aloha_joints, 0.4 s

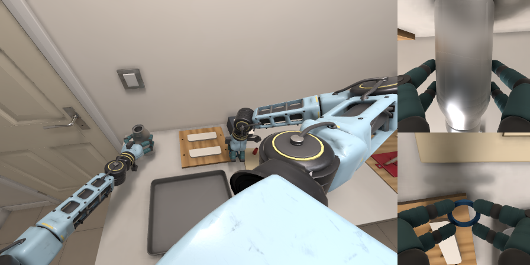R joints 70 113 -107 129 -108 58 67, 238 -438 62, -1 0 -100, -69 72 1, 20, tips 19 -18 109, 19 19 109, -19 19 109, -19 -18 109. L joints 61 0 -98 55 -32 -9 15, 594 -186 97, 58 -73 -35, 78 62 0, 71, tips 18 43 131, 19 -44 131, -19 -43 131, -19 43 131. Torso joints 806. Base. Head -47 49. Camera 105 -59 643, 45 -48 -76, -73 -68 0
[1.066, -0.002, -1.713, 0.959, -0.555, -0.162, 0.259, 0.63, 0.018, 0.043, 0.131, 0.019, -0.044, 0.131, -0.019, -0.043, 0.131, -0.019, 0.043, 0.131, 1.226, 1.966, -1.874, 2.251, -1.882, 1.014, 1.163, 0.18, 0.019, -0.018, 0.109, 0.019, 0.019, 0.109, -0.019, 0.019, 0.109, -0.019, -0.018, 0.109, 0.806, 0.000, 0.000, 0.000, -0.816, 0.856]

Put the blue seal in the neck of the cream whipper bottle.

[1.062, -0.002, -1.711, 0.957, -0.559, -0.160, 0.258, 0.50, 0.019, 0.027, 0.130, 0.019, -0.019, 0.129, -0.019, -0.018, 0.128, -0.019, 0.017, 0.128, 1.317, 1.598, -1.687, 2.127, -1.765, 1.254, 1.369, 0.16, 0.019, -0.017, 0.109, 0.019, 0.018, 0.109, -0.019, 0.018, 0.109, -0.019, -0.018, 0.108, 0.805, 0.000, 0.000, 0.000, -0.816, 0.856]
